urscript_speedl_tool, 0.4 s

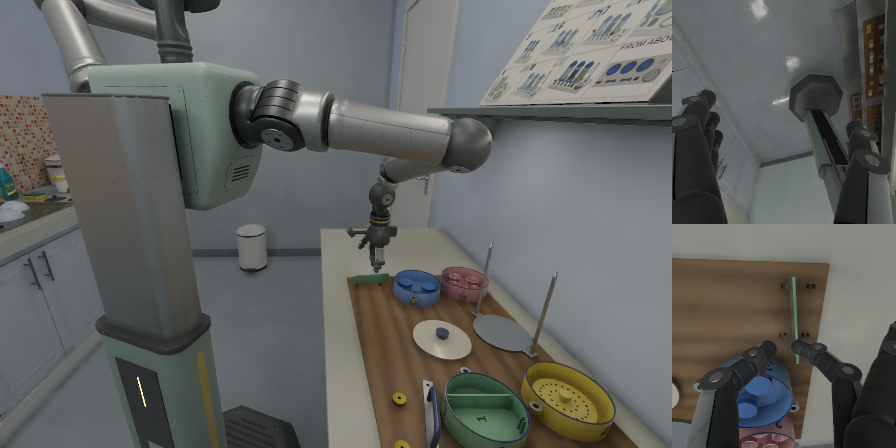R 133 457 865, -1 100 9, -17 -9 98, 14, tips 0 -17 145, 23 101 131, 0 15 147, -23 100 131. L -543 64 1180, 0 100 0, 94 0 -34, 126, tips 0 76 145, 23 -74 147, 0 -74 147, -23 -74 147. Base. Camera 1367, 1 35 94, 100 -2 0

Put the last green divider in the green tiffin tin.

speedl(in_tool([0.008, 0.045, 0.003, 0.00, 0.00, -0.02]), a=5) # right
rq_move(226) # right
set_thumb([0.000, 0.000, 0.000]) # right
set_index([0.000, 0.000, 0.000]) # right
set_middle([0.000, 0.000, 0.000]) # right
set_ring([0.000, 0.000, 0.000]) # right
speedl(in_tool([-0.001, -0.001, 0.000, 0.00, 0.00, 0.00]), a=5) # left
rq_move(0) # left
set_thumb([0.000, 0.000, 0.000]) # left
set_index([0.000, 0.000, 0.000]) # left
set_middle([0.000, 0.000, 0.000]) # left
set_ring([0.000, 0.000, 0.000]) # left
set_base([0.000, 0.000, 0.000])
